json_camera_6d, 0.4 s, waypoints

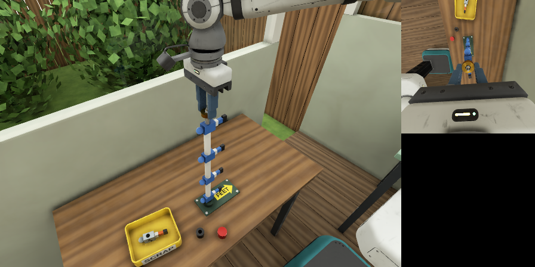R 16 -58 514, 3 73 68, -58 -54 61, 29. Camera 751, -3 -73 -68
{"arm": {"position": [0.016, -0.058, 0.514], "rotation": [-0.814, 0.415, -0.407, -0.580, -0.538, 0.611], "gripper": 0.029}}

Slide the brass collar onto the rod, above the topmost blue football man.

{"arm": {"position": [0.017, -0.038, 0.533], "rotation": [-0.814, 0.414, -0.408, -0.580, -0.538, 0.611], "gripper": 0.000}}
